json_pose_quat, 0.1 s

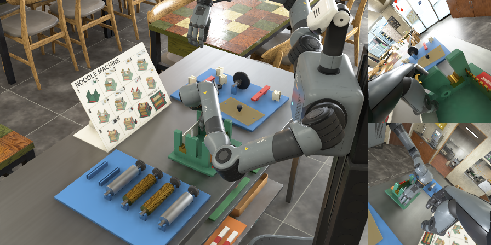R 468 -359 345, -1 0 -100, 33 94 0, 32, tips 16 23 124, 26 71 125, 6 71 125, -15 71 121. L 432 -177 76, 2 -3 -100, 44 90 -2, 41, tips 17 -18 124, 26 -74 124, 6 -75 124, -15 -75 121. Base. Camera 376 1322 1172, 8 -80 -59, -100 -10 0
{"right": {"position": [0.468, -0.359, 0.345], "rotation": [0.003, -0.168, -0.986, 0.002], "gripper": 0.032, "thumb": [0.016, 0.023, 0.124], "index": [0.026, 0.071, 0.125], "middle": [0.006, 0.071, 0.125], "ring": [-0.015, 0.071, 0.121]}, "left": {"position": [0.432, -0.177, 0.076], "rotation": [0.012, 0.228, 0.974, -0.011], "gripper": 0.041, "thumb": [0.017, -0.018, 0.124], "index": [0.026, -0.074, 0.124], "middle": [0.006, -0.075, 0.124], "ring": [-0.015, -0.075, 0.121]}, "base": [0.000, 0.000, 0.000]}

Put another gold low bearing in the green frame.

{"right": {"position": [0.469, -0.359, 0.345]}, "left": {"position": [0.432, -0.176, 0.084], "rotation": [0.011, 0.228, 0.973, -0.011], "gripper": 0.040, "index": [0.026, -0.074, 0.125], "ring": [-0.015, -0.074, 0.121]}}
